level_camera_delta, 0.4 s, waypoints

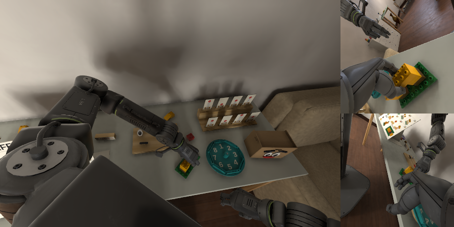R 213 560 43, -1 100 0, -82 0 58, 47, tips 13 9 104, 20 68 105, 5 69 105, -9 34 55, -18 32 50. L 85 594 221, 15 97 19, -80 1 61, 25, tips 11 -19 104, 20 -56 105, 6 -56 103, -9 -36 47, -19 -35 43. Base. Head 31 50. Camera 1407, 0 77 64, 100 0 0

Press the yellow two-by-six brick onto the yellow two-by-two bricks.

R501500501t500499500i500500500m500500500r500500500l500500500 L500499501500500501503t500501500i500499500m501499500r501501501l500501501 B500500500
